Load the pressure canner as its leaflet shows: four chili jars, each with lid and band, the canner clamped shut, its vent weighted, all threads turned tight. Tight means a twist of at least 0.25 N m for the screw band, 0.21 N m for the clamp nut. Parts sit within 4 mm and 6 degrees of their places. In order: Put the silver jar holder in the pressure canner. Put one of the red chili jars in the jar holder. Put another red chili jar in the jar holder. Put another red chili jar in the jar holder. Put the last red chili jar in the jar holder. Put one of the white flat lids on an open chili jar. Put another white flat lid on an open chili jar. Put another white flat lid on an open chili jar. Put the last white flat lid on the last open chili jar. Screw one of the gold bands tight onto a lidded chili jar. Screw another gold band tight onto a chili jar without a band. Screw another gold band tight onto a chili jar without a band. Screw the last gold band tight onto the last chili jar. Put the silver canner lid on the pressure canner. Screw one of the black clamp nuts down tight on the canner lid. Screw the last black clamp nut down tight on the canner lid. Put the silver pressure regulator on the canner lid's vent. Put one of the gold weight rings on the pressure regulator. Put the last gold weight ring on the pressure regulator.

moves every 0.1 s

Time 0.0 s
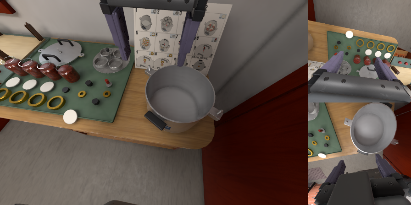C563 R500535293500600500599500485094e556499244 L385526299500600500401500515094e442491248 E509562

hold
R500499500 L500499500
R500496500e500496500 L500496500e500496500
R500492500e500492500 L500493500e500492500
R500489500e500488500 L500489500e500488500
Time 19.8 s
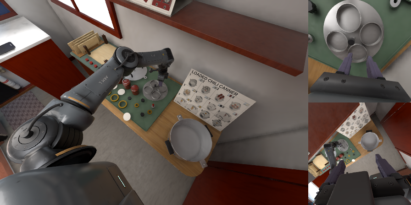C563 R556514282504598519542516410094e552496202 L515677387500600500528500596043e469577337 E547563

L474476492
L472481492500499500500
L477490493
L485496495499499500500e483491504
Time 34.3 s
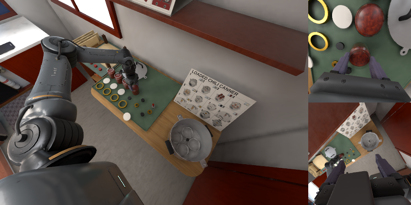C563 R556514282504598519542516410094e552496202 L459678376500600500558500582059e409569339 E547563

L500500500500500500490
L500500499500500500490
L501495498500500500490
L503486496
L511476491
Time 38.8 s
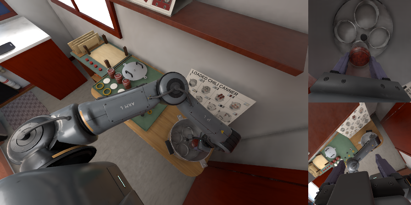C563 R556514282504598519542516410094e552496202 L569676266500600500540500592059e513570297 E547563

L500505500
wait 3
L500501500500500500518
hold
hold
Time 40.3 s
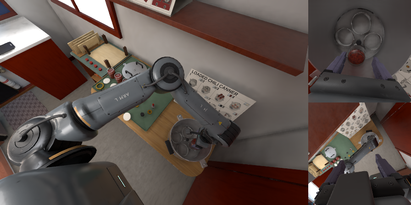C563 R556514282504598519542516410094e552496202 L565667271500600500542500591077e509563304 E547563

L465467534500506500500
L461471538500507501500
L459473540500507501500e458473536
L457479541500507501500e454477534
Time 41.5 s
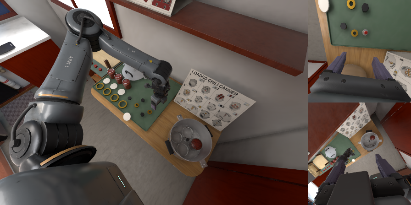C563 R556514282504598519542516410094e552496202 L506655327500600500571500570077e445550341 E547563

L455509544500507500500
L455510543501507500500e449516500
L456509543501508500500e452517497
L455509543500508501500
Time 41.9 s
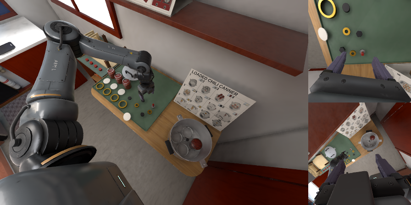C563 R556515282504598519542516410094e552496202 L486659347500600500579500561077e422558341 E547563

L456508544500508500500
L456509543501508500500
L455509543501507500500
L455509543500507500500
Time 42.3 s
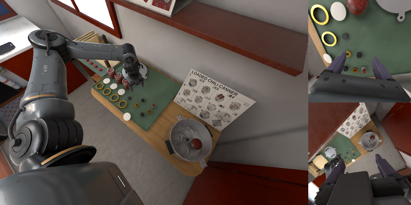C563 R556515282504598519542516410094e552496202 L466663366500600500585500552077e407562338 E547563

L456509543500508500500e481514494
L457508543501508500500
L457508541501507501500
L463507536501507500500
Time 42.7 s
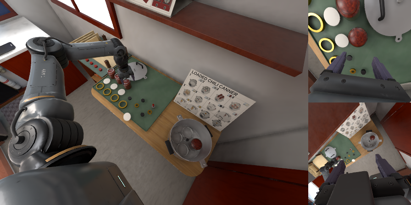C563 R556515282504598519542516410094e552496202 L447667384500600500591500542077e401567335 E547563

L472505527501505500500
L482504517501503500500
L491502510500502500500
L496501505
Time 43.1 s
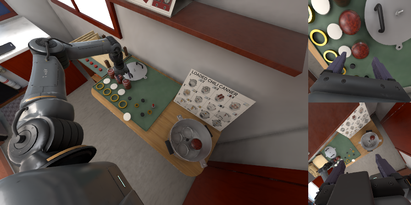C563 R556515282504598519542516410094e552496202 L439668391500600500593500538077e401568336 E547563

L499500502
hold
hold
hold
L501510501
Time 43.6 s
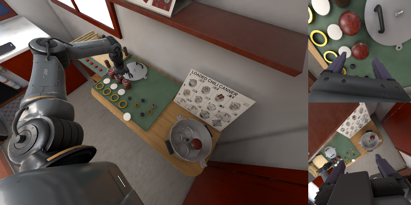C563 R556515282504598519542516410094e552496202 L439669391500600500593500538077e402568336 E547563

L501520502
L501522501
L500517501
L500512500
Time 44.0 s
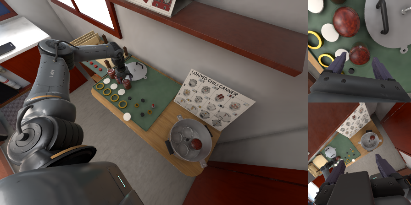C563 R556515282505598519542516410094e552496202 L440678392500600500593500538077e405571337 E547563

L500508500
hold
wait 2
L500500500500500500460
L500500500500500500460
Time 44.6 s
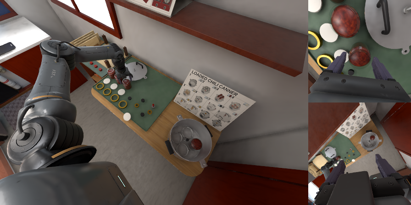C563 R556515282504598519542516410094e552496202 L440679392500600500593500538077e406571338 E547563

L500500500500500500460
L500500500500500500460
L500500500500500500460
L500500499500500500490
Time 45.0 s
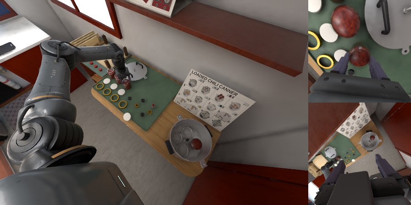C563 R556515282504598519542516410094e552496202 L440679392500600500593500538059e406571338 E547563

L501495498500500500490
L503487495500501500490
L510478489500502500500
L520472478500504500500
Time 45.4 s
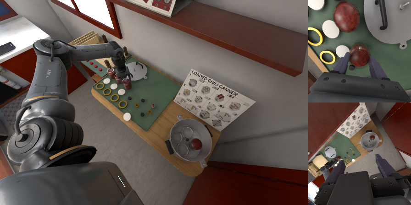C563 R556515282504598519542516410094e552496202 L443672387500600500593500536059e403570336 E547563

L529473467500506500500
L534476460500507500500
L536479456500508500500
L538482454499508500500
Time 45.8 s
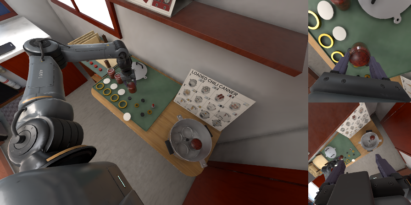C563 R556515282504598519542516410094e552496202 L458663369499600501597500525059e399568335 E547563

L538483454499508499500
Re500501500 L538483455500508499500e514492506
L538484455500508500500
L539484454499508500500
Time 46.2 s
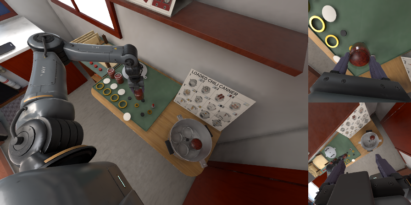C563 R556515282504598519542516410094e552496202 L475655349500600501599500513059e405564337 E547563

L538484453499508500500
L538483453499508500500e538484509
L538484454499508500500e542477508
L538483455500508500500e548474505
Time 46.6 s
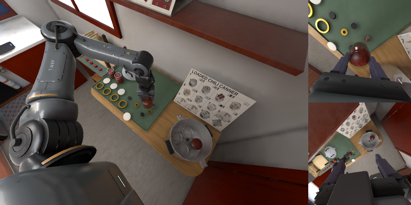C563 R556514282504598519542515410094e552496202 L489649331500600500600500502059e421557341 E547563

L538483454500507500500e552473501
L538484454500507500500e553478498
L538484454500508500500e555483494
L539485454499508499500e555479488
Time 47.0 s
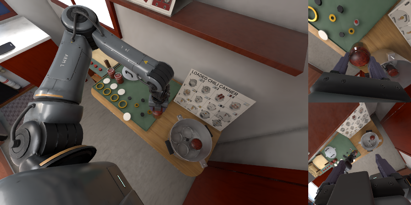C563 R556514282505598519542516410094e552496202 L508642308500600501599500489059e445548341 E547563

L538487454499508500500e555475482
L538488454500508500500e555481479
L539491454500508500500e554489477
L539494453500508500500e552495475
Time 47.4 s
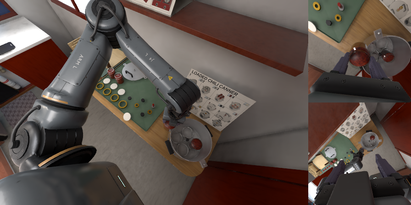C563 R556515282505598519542516410094e552496202 L525638288499600500597501477059e470540332 E547563

L538500453500508499500e550499471
L537509454500508499500e549505468
L535519457499508500500e547513467
L533530461499507500500e543521468
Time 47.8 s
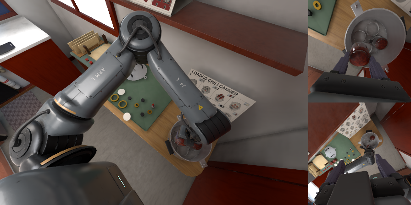C563 R556514282505598519542515410094e552496202 L540642270500600500594500466059e492543318 E547563

L526539469500505499500e536528472
L518546477500504499500e528531477
L511544487e519531484
L506534495500501500500e510529493
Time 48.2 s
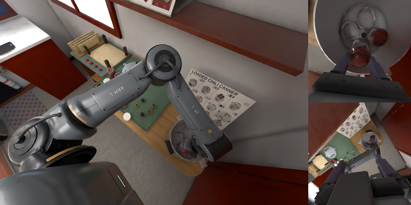C563 R556514282504598519542516410094e552496202 L549663258500600500592500461059e506556307 E547563

L502522500
L500512501
L500505501
hold
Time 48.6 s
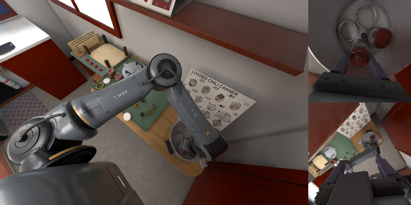C563 R556514282504598519542516410094e552496202 L549668258500600500592500460059e507562306 E547563

hold
L500499501
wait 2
L501506500
L501512500
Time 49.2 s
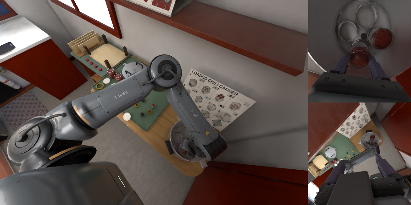C563 R556514282504598519542516410094e552496202 L549671259500600500592500460059e507563306 E547563

L501512500
L501510501
L500509500
L500508499
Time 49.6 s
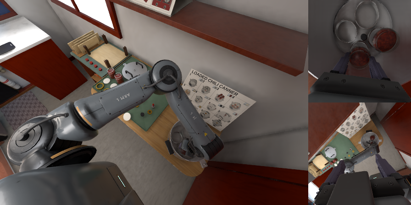C563 R556514282504598519542516410094e552496202 L549676259500600500592500460059e508566305 E547563

L500507500
L500505500
hold
L500500500
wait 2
L500501500500500500519
hold
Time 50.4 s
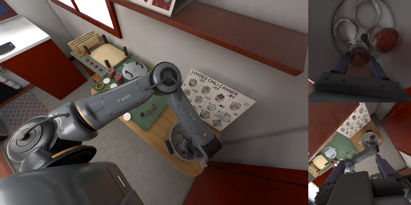C563 R556514282504598519542516410094e552496202 L550677258500600500592500460059e508568305 E547563

hold
hold
hold
hold
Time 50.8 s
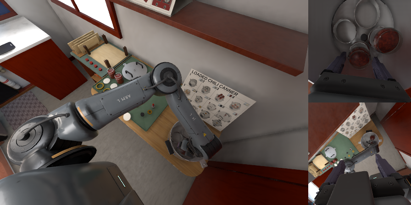C563 R556514282504598519542516410094e552496202 L550678259500600500592500460078e508568305 E547563

L500495501
L499486501
L496474505
L492462510e489471512
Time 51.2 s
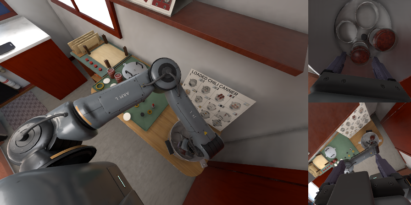C563 R556514282504598519542516410094e552496202 L549671259500600500592500460078e507564307 E547563

L483460520
L473465530500501500500
L465476539
L463488544
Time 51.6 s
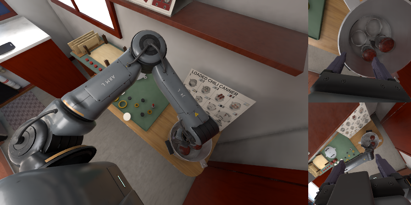C563 R556514282504598519542516410094e552496202 L538656272501600500591499459078e494552320 E547563

L461496545e454491534
L460500545500501501500e452493530
L460502546e449495527
L459502546
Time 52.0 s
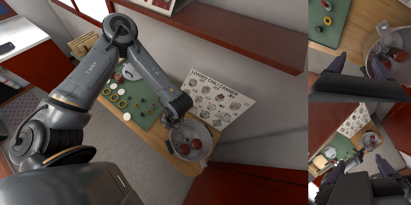C563 R556514282504598519542516410094e552496202 L520655292500600500591500459078e472549334 E547563

L460502545
L461504545500501500500
L461505545e436514515
L460505546e437515509
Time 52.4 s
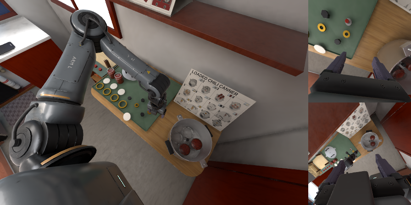C563 R556514282504598519542516410094e552496202 L502657312500600500591499458078e445552342 E547563

L460505546e440516503
L460505546e443517498
L460506545500501500500
L460505546
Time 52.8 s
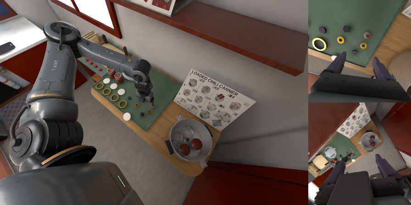C563 R556514282504598519542516410094e552496202 L485659332500600499590499457078e418559341 E547563

L460505546
L461505545501501501500
L461505545
L461505546
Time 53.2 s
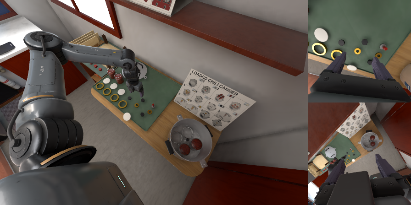C563 R556514282504598519542516410094e552496202 L467662353500600500590500456078e402564336 E547563

L460505546
L461505546
L461505545501501500500
L461505545
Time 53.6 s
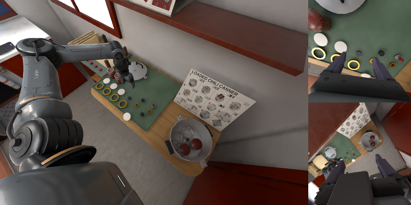C563 R556514282504598519542516410094e552496202 L449664373500600500590500456078e395567332 E547563

L460505546
L461505546500501500500
L462505544
L463505543
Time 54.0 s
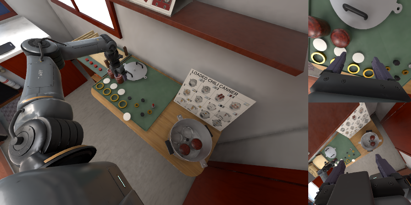C563 R556514282504598519542516410094e552496202 L433666390500600499589499455078e398567334 E547563

L468504537
L477503528
L486502518
L492501510
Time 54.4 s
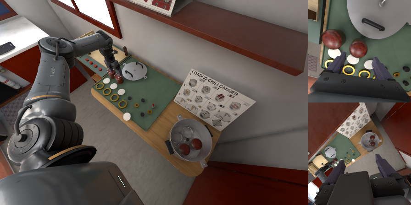C563 R556514282505598519542516410094e552496202 L420668405500600499589499455078e407569338 E547563

L496501505
hold
hold
hold
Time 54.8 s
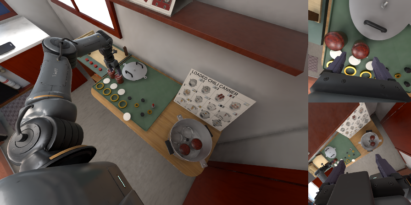C563 R556514282504598519542516410094e552496202 L419668407500600500589500455078e409570339 E547563

L502510500
L503520501
L503522500
L501517500
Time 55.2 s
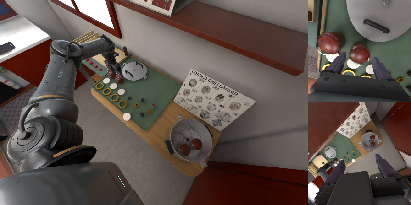C563 R556514282504598519542516410094e552496202 L420675407500600500589500455078e412573340 E547563

L500512501501501500500
L500507500
L500503500
hold
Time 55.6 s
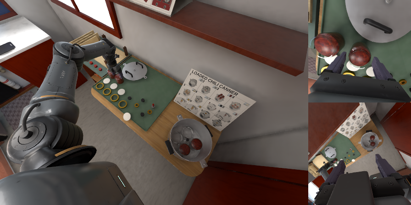C563 R556514282504598519542516410094e552496202 L420678407500600500589500454078e412575340 E547563

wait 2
L500500500500500500460
L500500500500500500460
L500500500500500500460
hold
L500500500500500500460
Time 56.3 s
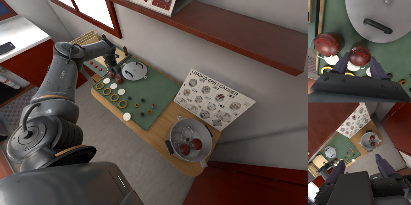C563 R556514282504598519542516410094e552496202 L420678407500600500589500454058e412575340 E547563

L500500500500500500460
L500500500500500500490
L500500500500500500490
L500495499500500500490
L501486499
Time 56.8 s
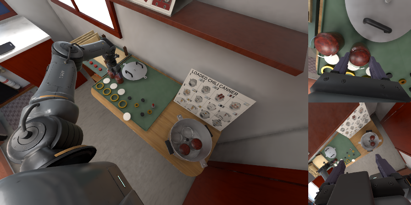C563 R556514282504598519542516410094e552496202 L420677406500600500589500454058e412574340 E547563

L507473496
L517463488
L527462478
L536469469499499499500
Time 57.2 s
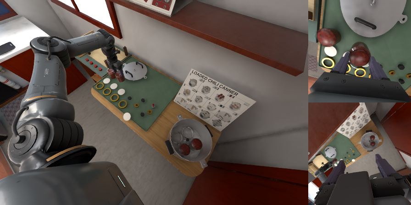C563 R556514282504598519542516410094e552496202 L429662399500600501589501454058e403568336 E547563

L543477464
L545481462
L546482461500499500500
L546483461
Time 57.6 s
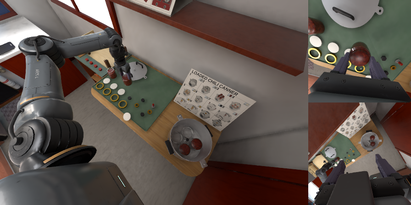C563 R556514282504598519542516410094e552496202 L449654383500600501590501455058e398566334 E547563

L547483461
L546483461
L546483461e520490508
Re501500500 L547484461499499500500e524483509
